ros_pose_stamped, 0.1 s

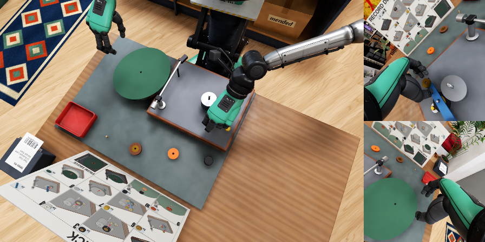R 442 -229 1050, -1 0 -100, 100 -8 -1, 48, tips 15 15 125, 24 79 126, 7 79 125, -10 40 66, -21 39 59. L 527 139 942, 1 -1 -100, -96 28 -1, 37, tips 16 -20 124, 24 -72 126, 6 -72 126, -10 -40 62, -22 -39 55. Base. Camera 745 164 1588, -25 -18 -95, -40 92 -6
right_pose: {position: {x: 0.4416, y: -0.2291, z: 1.0500}, orientation: {x: -0.734, y: -0.679, z: 0.004, w: 0.001}}
right_gripper: {position: 0.0484}
right_thumb: {thumb_x: 0.0152, thumb_y: 0.0154, thumb_z: 0.1245}
right_index: {index_x: 0.0236, index_y: 0.0788, index_z: 0.1258}
right_middle: {middle_x: 0.0065, middle_y: 0.0788, middle_z: 0.1253}
right_ring: {ring_x: -0.0098, ring_y: 0.0401, ring_z: 0.0662}
right_little: {little_x: -0.0214, little_y: 0.0387, little_z: 0.0592}
left_pose: {position: {x: 0.5267, y: 0.1393, z: 0.9419}, orientation: {x: -0.600, y: 0.800, z: -0.007, w: 0.003}}
left_gripper: {position: 0.0373}
left_thumb: {thumb_x: 0.0157, thumb_y: -0.0201, thumb_z: 0.1245}
left_index: {index_x: 0.0236, index_y: -0.0724, index_z: 0.1258}
left_middle: {middle_x: 0.0063, middle_y: -0.0724, middle_z: 0.1256}
left_ring: {ring_x: -0.0099, ring_y: -0.0401, ring_z: 0.0617}
left_little: {little_x: -0.0219, little_y: -0.0393, little_z: 0.0554}
base: {forward: 0.0000, left: 0.0000, turn_left: 0.000}

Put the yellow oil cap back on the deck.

right_pose: {position: {x: 0.4415, y: -0.2292, z: 1.0500}, orientation: {x: -0.734, y: -0.679, z: 0.004, w: 0.001}}
right_gripper: {position: 0.0486}
right_thumb: {thumb_x: 0.0151, thumb_y: 0.0155, thumb_z: 0.1245}
right_index: {index_x: 0.0236, index_y: 0.0789, index_z: 0.1258}
right_middle: {middle_x: 0.0065, middle_y: 0.0795, middle_z: 0.1252}
right_ring: {ring_x: -0.0099, ring_y: 0.0401, ring_z: 0.0656}
right_little: {little_x: -0.0212, little_y: 0.0386, little_z: 0.0592}
left_pose: {position: {x: 0.5261, y: 0.1400, z: 0.9501}, orientation: {x: -0.601, y: 0.799, z: -0.007, w: 0.003}}
left_gripper: {position: 0.0365}
left_thumb: {thumb_x: 0.0154, thumb_y: -0.0203, thumb_z: 0.1245}
left_index: {index_x: 0.0236, index_y: -0.0726, index_z: 0.1258}
left_middle: {middle_x: 0.0063, middle_y: -0.0732, middle_z: 0.1255}
left_ring: {ring_x: -0.0099, ring_y: -0.0400, ring_z: 0.0636}
left_little: {little_x: -0.0212, little_y: -0.0394, little_z: 0.0566}
